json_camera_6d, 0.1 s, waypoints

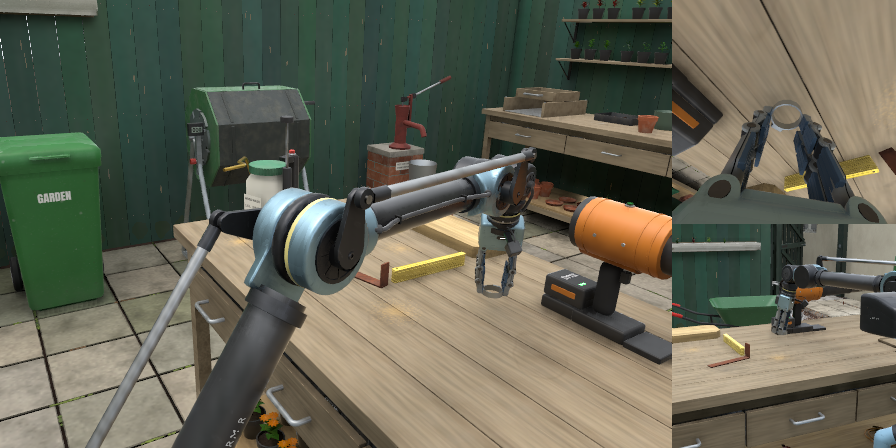R 343 124 1210, 3 85 53, -98 -9 19, 40. Camera 1454, 3 -94 -33
{"arm": {"position": [0.343, 0.124, 1.210], "rotation": [-0.207, 0.526, -0.825, -0.978, -0.089, 0.189], "gripper": 0.040}}

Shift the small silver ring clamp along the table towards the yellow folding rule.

{"arm": {"position": [0.336, 0.139, 1.262], "rotation": [-0.212, 0.535, -0.818, -0.977, -0.091, 0.193], "gripper": 0.036}}
